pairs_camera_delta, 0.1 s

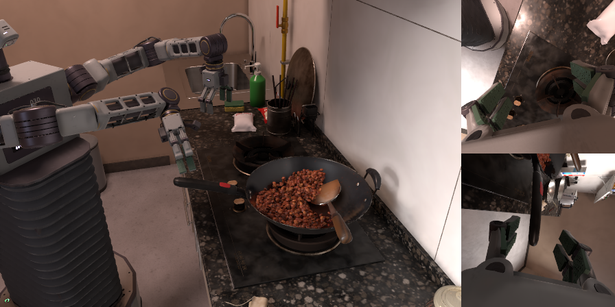R -133 21 1240, 33 80 -50, -3 -52 -85, 75. L -52 -175 1574, 3 86 51, 55 -44 71, 112. Camera 867, -3 -86 -51

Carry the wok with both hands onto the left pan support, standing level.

R: position x=+3 y=+19 z=-10 | L: position x=+0 y=+0 z=+0 rotation rx=+0.0 ry=+0.0 rz=-0.1
